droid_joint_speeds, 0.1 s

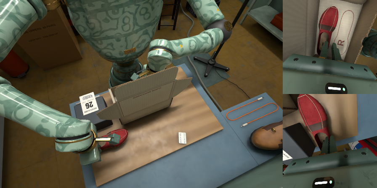R joints 92 43 -104 87 114 -88 -14, 522 -262 75, 0 -1 -100, 100 -9 0, 3. L joints 64 20 -76 112 92 -108 27, 387 -4 77, 10 -22 -97, -99 3 -11, 14. Torso joints 366. Base. Camera 667 -138 635, -46 16 -87, 38 93 -2

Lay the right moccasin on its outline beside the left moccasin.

[0.35, 0.41, 0.05, 0.23, 0.36, -0.41, -0.06, 1.00, 0.39, 0.34, 0.10, 0.47, 0.67, -0.26, 0.65, 0.88, 0.009, 0.000, 0.000, 0.00]
